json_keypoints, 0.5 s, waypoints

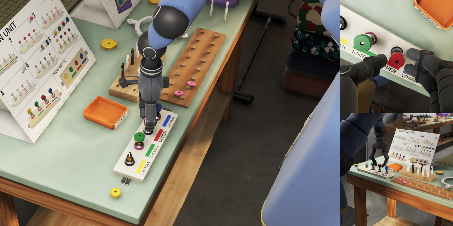R 566 110 933, 0 0 -100, 63 -78 0, 31, tips 0 -28 177, 15 26 179, -15 26 179. Base. Camera -86 1071 2071, 37 -62 -69, -82 -56 6
{"arm": {"points": [565.9, 109.9, 1053.0, 549.9, 130.2, 933.0, 582.0, 90.2, 933.0], "thumb": [0.0, -27.6, 177.0], "index": [15.2, 26.3, 178.7], "middle": [-15.2, 26.1, 178.5]}, "base": [0.0, 0.0, 0.000]}

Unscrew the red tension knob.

{"arm": {"points": [567.4, 110.8, 1052.6, 575.7, 135.5, 932.6, 559.5, 86.3, 932.6], "thumb": [0.0, -27.4, 176.9], "index": [15.2, 26.6, 178.6], "middle": [-15.2, 26.3, 178.5]}, "base": [0.0, -0.1, 0.000]}
